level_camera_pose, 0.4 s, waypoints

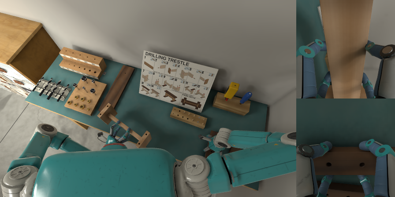R 292 1000 175, 0 100 -1, 91 0 41, 67, tips 0 -41 123, 41 0 123, 0 39 123, -39 0 123. L -187 901 265, 59 -1 81, -57 -71 41, 78, tips 0 48 122, 44 0 122, 0 -44 122, -49 0 122. Base. Camera 1025, -6 90 44, 100 7 0
R573750294500600499591500541067t500500500i500500500m500500500r500500500 L453725316559499581443429541078t500500500i500500500m500500500r500500500 B500500500

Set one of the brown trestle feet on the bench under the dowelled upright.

R564733304500600499593500538052t500528491i459500483m500460483r540500482 L453725316559499581443429541063t500453480i441498463m502558462r562498465
